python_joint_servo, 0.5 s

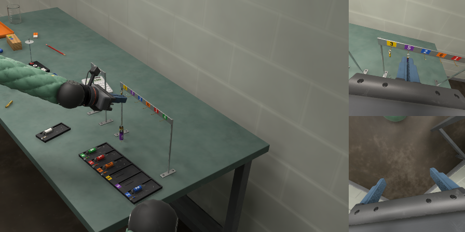R joints 110 28 -86 108 -69 97 -98, 641 23 213, 0 0 -100, 0 100 0, 110. L joints 46 128 -52 128 36 -44 -91, 503 796 212, 71 59 -37, 64 -77 0, 3. Torso joints 479. Camera 644 -521 998, 3 84 -54, 100 1 7
right.servo_j([1.923, 0.492, -1.500, 1.893, -1.202, 1.690, -1.707])
right.gripper.move(0.110)
left.servo_j([0.807, 2.236, -0.914, 2.240, 0.632, -0.767, -1.581])
left.gripper.move(0.003)
torso.move(0.479)

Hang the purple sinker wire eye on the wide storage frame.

left.servo_j([0.801, 2.210, -0.925, 2.221, 0.607, -0.769, -1.572])
left.gripper.move(0.005)
